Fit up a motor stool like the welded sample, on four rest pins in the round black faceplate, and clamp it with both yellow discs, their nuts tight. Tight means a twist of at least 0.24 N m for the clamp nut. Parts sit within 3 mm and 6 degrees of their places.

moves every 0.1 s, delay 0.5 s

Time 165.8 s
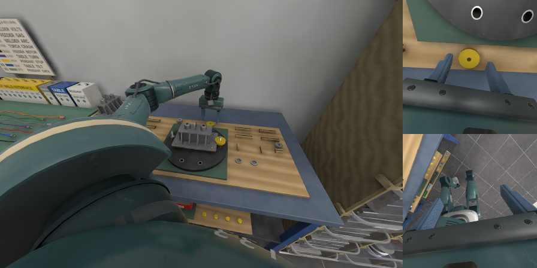C540 R578529237499600500566500425110e609509179 L508602395500600500405500532063e449550349 E549540

hold
L500500500500500500479
hold
hold
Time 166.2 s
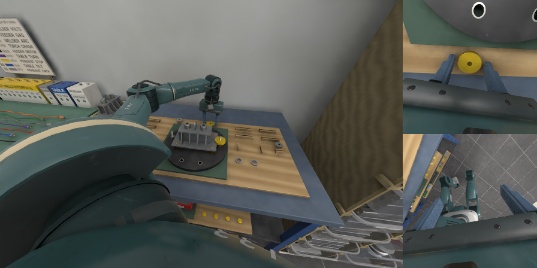C540 R578528237499600500566500425110e609509179 L508608395500600500406500533054e450550349 E549540

hold
hold
hold
hold
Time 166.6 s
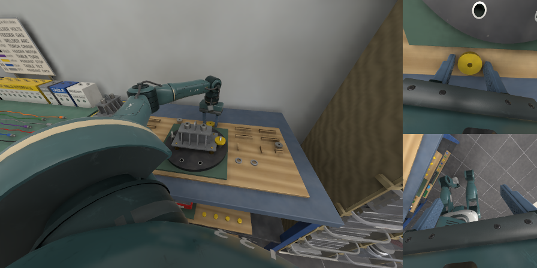C540 R578528237499600500566500425110e609509179 L508609395500600500406500533049e449551349 E549540

hold
L500493500
L500485500
L500482500
L500484500
L500490500
hold
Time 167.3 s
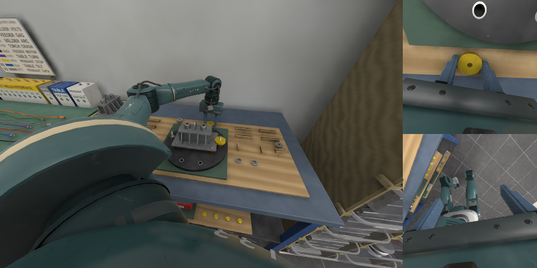C540 R578528237499600500566500425110e609509179 L508608395500600500406500533043e449551349 E549540

hold
L496489497500503500500
L491478491500507500500
L479470481500516500500
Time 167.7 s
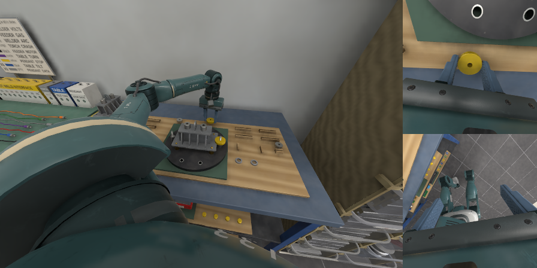C540 R578528237499600500566500425110e609509179 L508602395500600500406500533043e449549349 E549540

L468470471500524500500
L462470466499528500500
L460470464499530500500
L459471464499531500500
